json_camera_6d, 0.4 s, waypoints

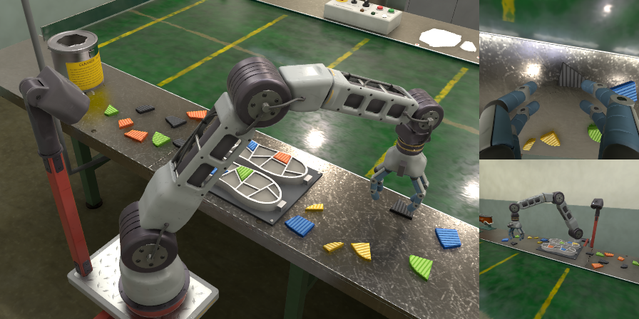R 388 91 1217, -2 79 62, 89 29 -35, 69, tips 18 -42 147, 18 43 147, -18 42 147, -18 -42 147. Camera 879, 2 -78 -62
{"arm": {"position": [0.388, 0.091, 1.217], "rotation": [0.459, -0.543, 0.704, 0.888, 0.294, -0.352], "gripper": 0.069, "thumb": [0.018, -0.042, 0.147], "index": [0.018, 0.043, 0.147], "middle": [-0.018, 0.042, 0.147], "ring": [-0.018, -0.042, 0.147]}}

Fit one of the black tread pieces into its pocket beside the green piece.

{"arm": {"position": [0.409, 0.120, 1.223], "rotation": [0.568, -0.501, 0.653, 0.823, 0.368, -0.433], "gripper": 0.069, "thumb": [0.018, -0.042, 0.147], "index": [0.018, 0.043, 0.147], "middle": [-0.018, 0.043, 0.147], "ring": [-0.018, -0.042, 0.147]}}
